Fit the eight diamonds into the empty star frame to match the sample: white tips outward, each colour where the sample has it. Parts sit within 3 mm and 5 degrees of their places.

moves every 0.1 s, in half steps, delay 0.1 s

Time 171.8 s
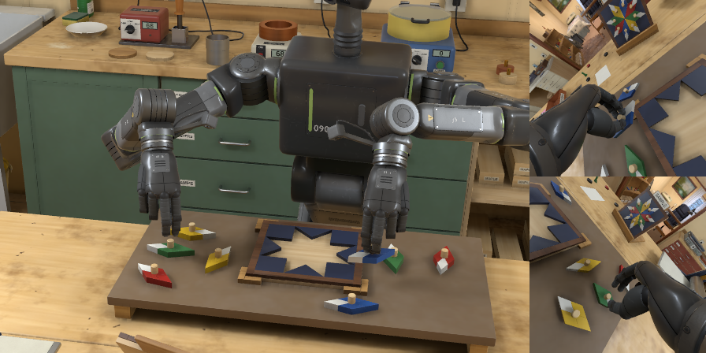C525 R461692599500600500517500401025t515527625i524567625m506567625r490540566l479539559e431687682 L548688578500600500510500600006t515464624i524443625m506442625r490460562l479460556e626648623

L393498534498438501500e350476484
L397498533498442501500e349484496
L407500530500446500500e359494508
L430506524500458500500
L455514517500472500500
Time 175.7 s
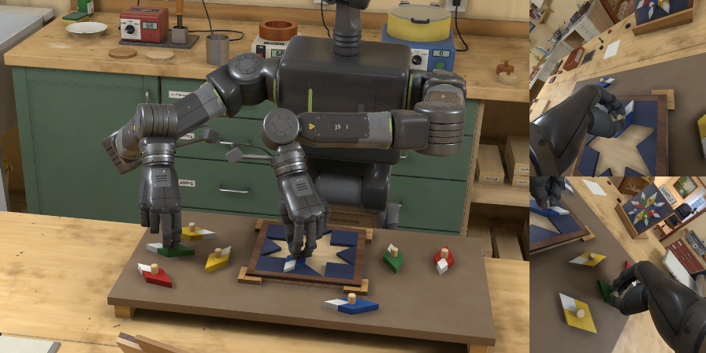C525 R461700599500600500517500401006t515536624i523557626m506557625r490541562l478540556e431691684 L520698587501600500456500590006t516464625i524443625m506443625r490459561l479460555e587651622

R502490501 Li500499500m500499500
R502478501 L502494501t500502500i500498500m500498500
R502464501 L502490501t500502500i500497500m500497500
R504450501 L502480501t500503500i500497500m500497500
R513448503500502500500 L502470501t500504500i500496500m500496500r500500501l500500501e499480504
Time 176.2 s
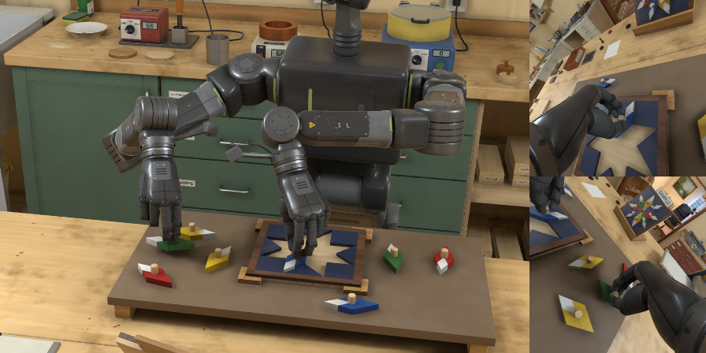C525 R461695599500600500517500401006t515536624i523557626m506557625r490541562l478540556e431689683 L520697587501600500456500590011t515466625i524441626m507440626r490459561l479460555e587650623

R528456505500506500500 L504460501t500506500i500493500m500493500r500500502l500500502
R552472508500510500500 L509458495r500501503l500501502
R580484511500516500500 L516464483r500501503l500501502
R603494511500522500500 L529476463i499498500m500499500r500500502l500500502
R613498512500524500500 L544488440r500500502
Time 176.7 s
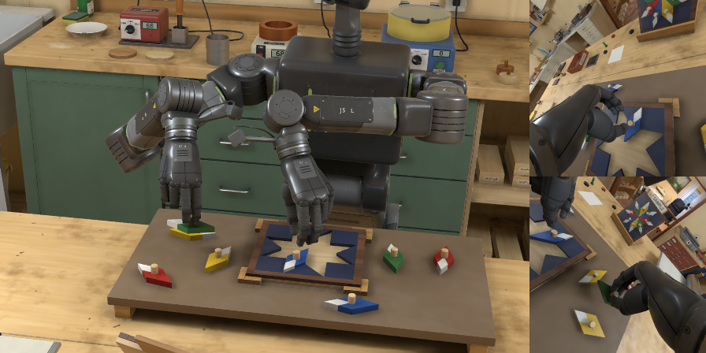C525 R474688600500600500508500400006t515536624i523557626m506557625r490541562l478540556e435686677 L522688584501600500456500590024t515472625i524434626m507433626r490460564l478461558e588645623

R618498513500526500500e551490444 L556496424
R620498512500526500500e547466443 L564500416500498500500l501500501
R616496513500524500500e541444447 L562498418
R610498513500524500500e542434449 L559498421
R591502512500520500500e540438458 L548500433
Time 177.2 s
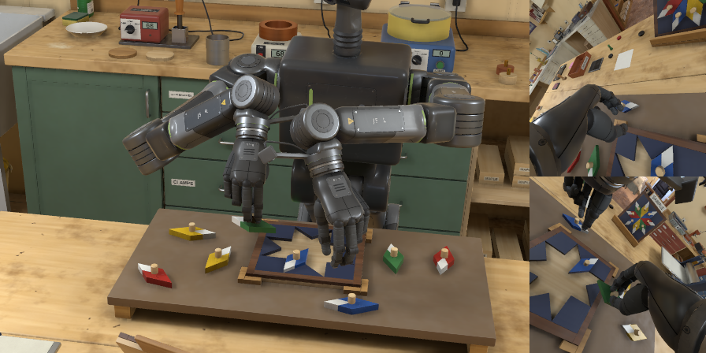C525 R503688603500600500485500401006t515536624i523557626m506557625r490541562l478540556e446680663 L536688564501600501455499589025t515473625i523433626m507433626r490460566l479461559e595646622

R567510508500514500500e533456470 L538508450498498501500
R539516506500508500500e517474485 L522512473
R518520503e503488497 L509516489498500501500
R505520503e495496504 L502516499
R501516502e493496504 L501512502
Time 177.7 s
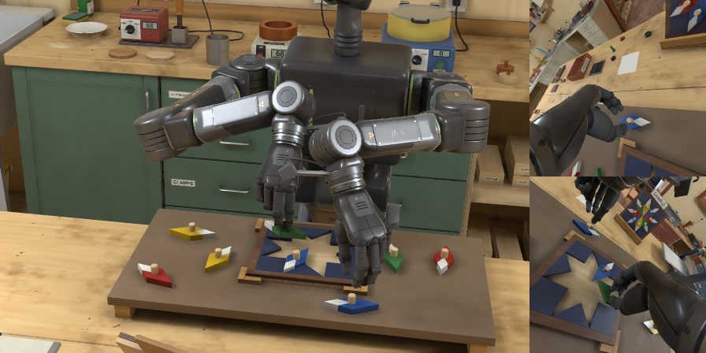C525 R516692604499600500476500403006t515536624i523557626m506557625r490541562l478540556e453670656 L543691555500600501455500589025t515473625i523433626m507433626r490460566l479461560e598648621

R501510502e495494504 L501506502
R501502502500502500500 L501502502
Rt501503499i500498499
hold
hold
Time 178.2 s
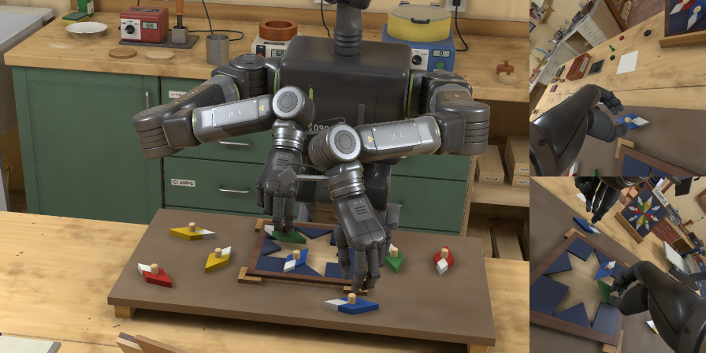C525 R516694604499600500476500403006t515536624i524557625m506557625r490541562l478540556e452669657 L543692555500600500455500589025t515473625i523433626m507433626r490460566l479461560e598649621

hold
hold
L501496502
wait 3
R499504502500498500500 L501506502
R501508502 L499514502t500496500i500503500m500504500
R504508501 L499524502t500494500i500505500m500506500
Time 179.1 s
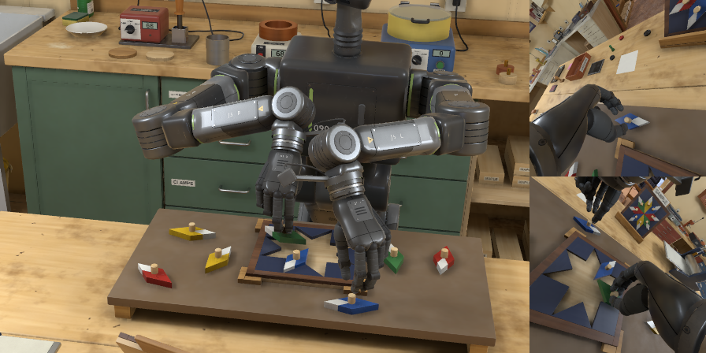C525 R515695604499600500476500403006t516536624i524557625m506557625r490541562l478540556e452669657 L543693555500600500455500589025t515473625i523433626m507433626r490460566l479461560e598649621

R510504497 L501528502t500494500i500505500
R513502494 L502526501t500494500i500506500m500506500
R511502495 L503516503t500495500i500506500m500506500
R508504500 L503508503t500494500i500506500m500506500
R503506503 L501502502t500494500i500506500
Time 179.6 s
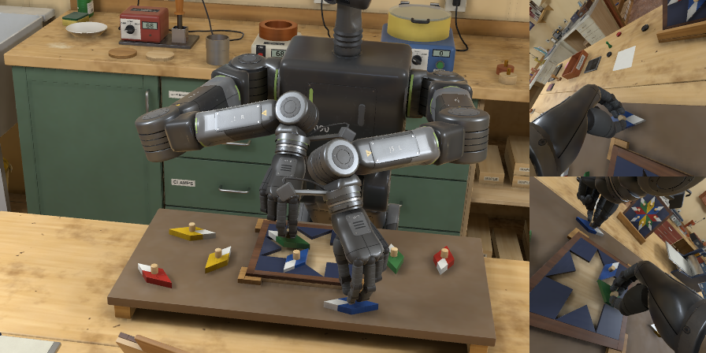C525 R518696603499600500476500403006t516536624i524557625m506557625r490541562l478540556e453670656 L542699555500600500455500589008t515465625i523441626m507442626r490460566l479461560e598653620

R497508505 L501500502t500497499i500502499m500502499
R493508506 Lt500495498i500502499r500500498l500500499
R493506506 Lr500500497l500500498
R493504506 Lm500502499l500500497
R495504505500500500500 Lr500499498
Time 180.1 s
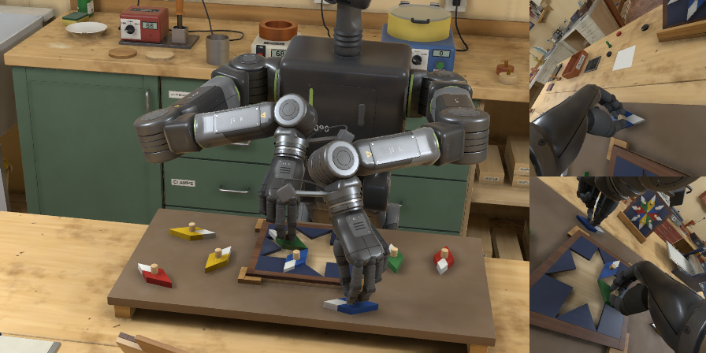C525 R517697604500600500476500403005t517537623i524558626m506557625r490541562l478540556e452671657 L543700555500600500455500589006t515464625i524443626m507443626r490460564l479461558e598653620

Rt498501500
hold
hold
R497494503
R497484503
R495476505
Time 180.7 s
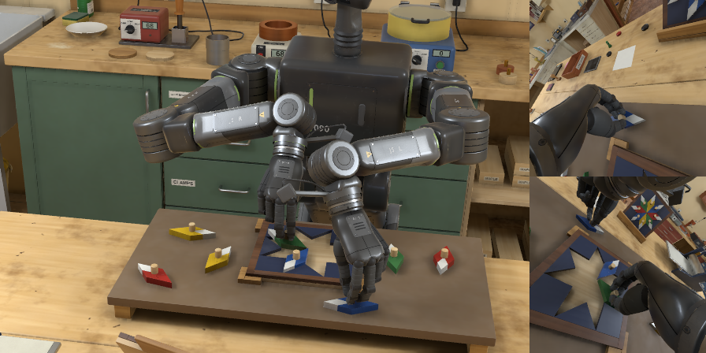C525 R516697604500600500476500403006t516537624i524557625m506557625r490541562l478540556e452671657 L543700555500600500455500589006t515464625i524443626m507443626r491459562l479461557e598653620

R492474508
R486484510
R482494511
R486506510
R492510508
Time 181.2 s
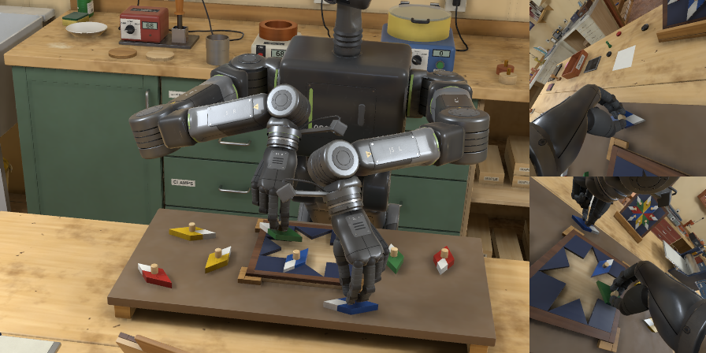C525 R513694606500600500476500403006t515536624i524557625m506557625r490541562l478540556e450669658 L542700555500600500455500589006t515464625i524443626m507443626r491459562l479461557e598653620

R497514505
R501514502
R502510501
R502504501
hold
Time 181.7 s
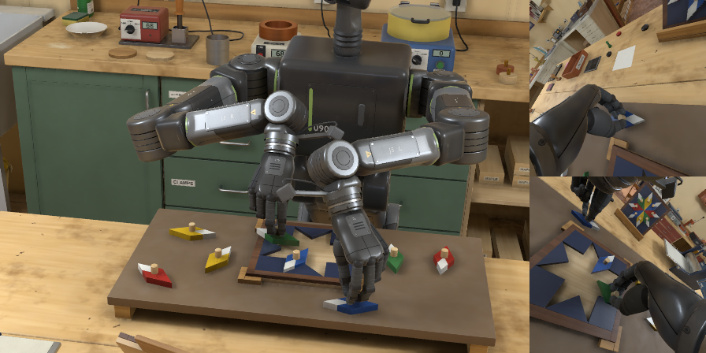C525 R512697606500600500476500403006t515536624i524556625m506557625r490541562l478540556e448672659 L542700555500600500455500589006t515464625i524443626m507443626r491459562l479461557e598653620

hold
hold
R506498498500502500500
R509494495500504500500
R514494492500504500500
R516496491
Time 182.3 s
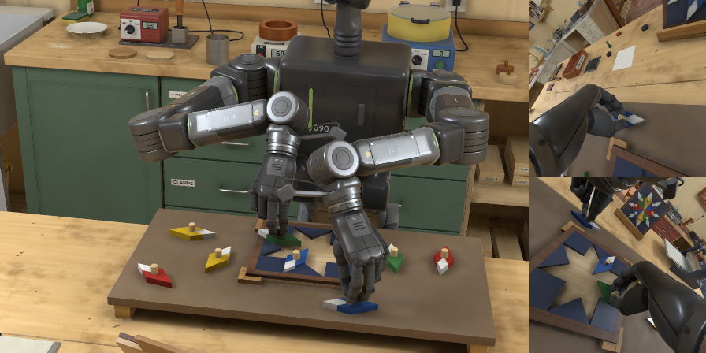C525 R514697606500600500475500403006t515536624i524556625m506557625r490541562l478540556e449672659 L542700555500600500455500589006t515464625i524443626m507443626r491459562l479461557e598653620

R516496491 Lt501495498r499500499l500499499
R515496494
R513498494
R511500495
R508504498
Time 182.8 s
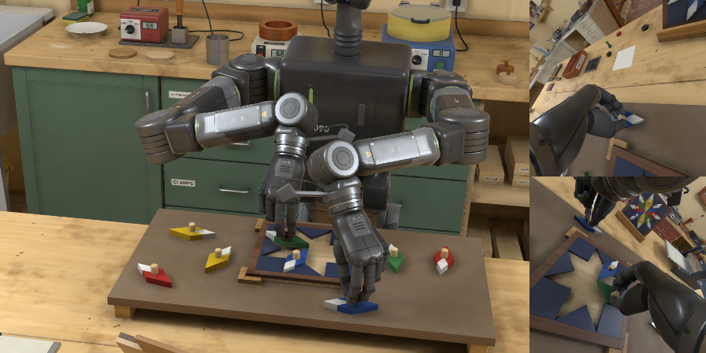C525 R517697603500600500474500403006t515536624i524556625m506557625r490541562l478540556e453671656 L542700555500600500455500589006t516464624i524443626m507443626r490459562l478460556e598653620

R502506501e498498501
R497508505
R493506506
R493504506t501504500m500499500
R495500505
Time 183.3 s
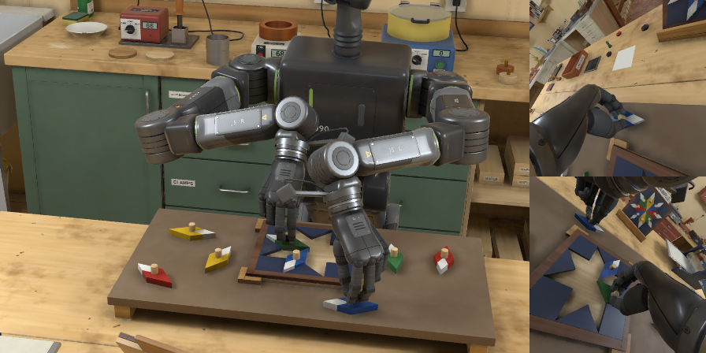C525 R517699603500600500474500403006t515536624i524556625m506557625r490541562l478540556e453671656 L542700555500600500455500589006t516464624i524443626m507443626r490459562l478460556e598653620

R497500505
hold
hold
R501498502t500502499 L501486502
Rt500501500i500499500m500499500 L501472502
R501496502t500499500i500501500m500501500 L501454502e493474504
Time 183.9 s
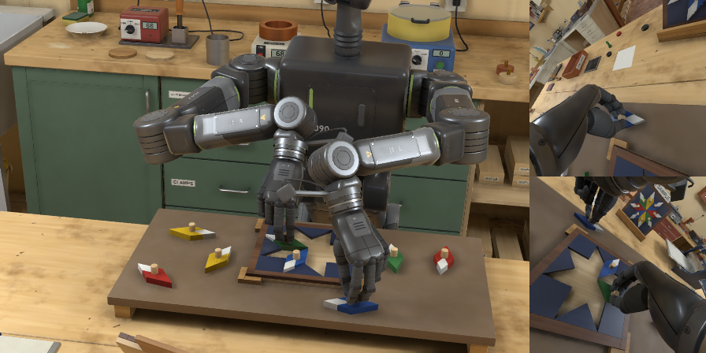C525 R516699604500600500474500403005t516537625i524557625m506557625r490541562l478540556e452672657 L543699555500600500455500589005t516464624i524443626m507443626r490459562l478460556e598653620

R501494502t500499500i500502500m500502500 L500446506500502500500e495470505
R501486502t500498500i500502500m500503500 L499450513500510500500e507472504
R501474502t500501500i500499500m500499500 L498462521500520500500
R501462502t500497500i500502500m500502500 L497478534500538500500
R499454502500498500500t500492500i500508500m500508500r500500501l500500501e496464499 L495490549500552500500
